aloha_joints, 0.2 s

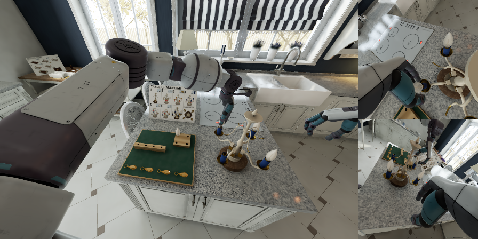R joints 78 70 -62 74 115 -81 -67, 665 -556 278, 0 0 -100, 38 93 -1, 46, tips 21 25 153, 30 91 154, 6 92 154. L joints 110 10 -111 76 97 -66 43, 721 -117 230, -41 15 -90, -84 32 43, 43, tips 22 -26 154, 30 -90 154, 6 -89 155. Torso joints 556. Base. Head 13 40. Camera 128 19 696, 75 17 -64, 22 -98 0
[1.922, 0.181, -1.939, 1.321, 1.694, -1.149, 0.759, 0.36, 0.022, -0.026, 0.154, 0.030, -0.090, 0.154, 0.006, -0.089, 0.155, 1.370, 1.221, -1.082, 1.295, 1.999, -1.406, -1.170, 0.39, 0.021, 0.025, 0.153, 0.030, 0.091, 0.154, 0.006, 0.092, 0.154, 0.556, 0.000, 0.000, 0.000, 0.219, 0.690]

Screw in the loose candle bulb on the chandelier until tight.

[1.968, 0.167, -2.000, 1.350, 1.685, -1.186, 1.269, 0.36, 0.021, -0.026, 0.154, 0.030, -0.090, 0.154, 0.006, -0.089, 0.155, 1.371, 1.223, -1.081, 1.297, 1.999, -1.406, -1.170, 0.39, 0.021, 0.025, 0.153, 0.029, 0.091, 0.155, 0.006, 0.092, 0.154, 0.555, 0.000, 0.000, 0.000, 0.217, 0.690]
